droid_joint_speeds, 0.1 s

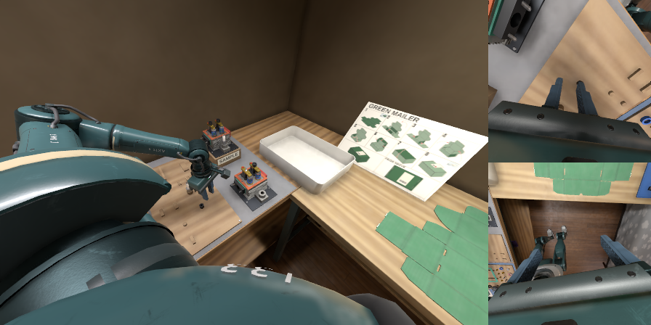R joints -13 131 40 98 -46 102 -148, 367 -310 493, 0 0 -100, 0 -100 0, 110. L joints 75 87 -104 118 -106 64 -45, 316 402 66, 0 0 -100, -98 -19 0, 27. Torso joints 477. Base. Head 38 42. Camera 95 52 582, 58 46 -67, 62 -79 0

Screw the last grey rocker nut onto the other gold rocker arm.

[0.00, 0.00, 0.00, 0.00, 0.00, 0.00, 0.00, 0.00, -0.21, 0.21, -0.10, 0.08, -0.18, -0.31, 0.88, 0.76, 0.000, 0.000, 0.000, 0.00, 0.00, 0.00]
